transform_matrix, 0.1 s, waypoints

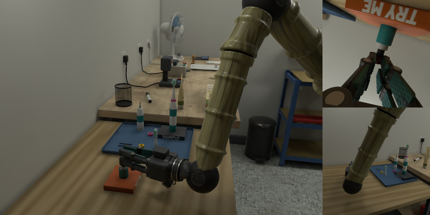R 835 -101 95, 87 -50 0, 50 87 0, 13. Camera 793 611 514, -7 -93 -35, -100 8 1
matrix: 0.000 0.499 0.867 0.835 0.004 0.867 -0.499 -0.101 -1.000 0.004 -0.002 0.095; gripper: 0.013

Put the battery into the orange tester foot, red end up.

matrix: 0.002 0.504 0.864 0.835 0.007 0.864 -0.504 -0.101 -1.000 0.007 -0.001 0.083; gripper: 0.010
